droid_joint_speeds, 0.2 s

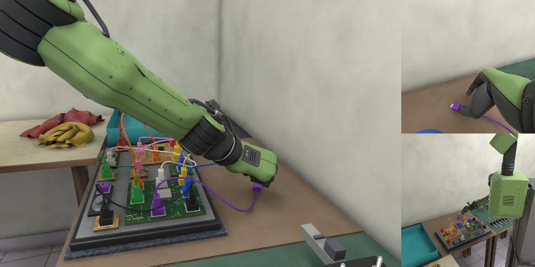R joints -21 51 61 -7 129, 358 -630 70, 65 17 -75, 18 -98 -7, 16, tips 15 25 124, 15 69 125, 7 43 74, -10 40 66. Torso joints 837. Base. Camera -200 -754 359, 85 41 -32, 43 -90 -1

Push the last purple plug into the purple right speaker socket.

[-0.01, 0.01, 0.01, -0.01, 0.01, 0.83, 0.000, 0.000, 0.000, 0.000, 0.000, 0.000, 0.000, 0.000, 0.000, 0.000, 0.000, 0.000, -0.069, 0.000, 0.000, 0.00]
